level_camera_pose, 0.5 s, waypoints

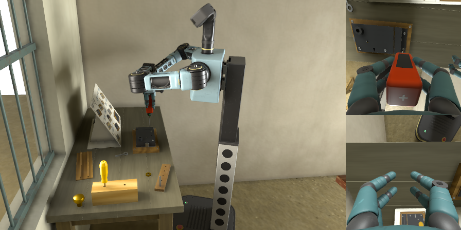R -139 730 1804, -1 100 1, 13 1 -99, 28, tips 19 -22 131, 19 22 131, -19 22 131, -19 -22 131. L -129 626 1581, 0 100 0, -20 1 98, 33, tips 19 25 130, 19 -24 130, -19 -26 130, -19 23 130. Base. Camera 830, 1 40 92, 100 -2 0
R465682701499600501513501401028t500500500i500500500m500500500r500500500 L468657645500600500480501598033t500500500i500500500m500500500r500500500 B500500500

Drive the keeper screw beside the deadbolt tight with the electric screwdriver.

Rt500499500 L468660645499600500479499598018t499461480i502553456m502555454r502448459
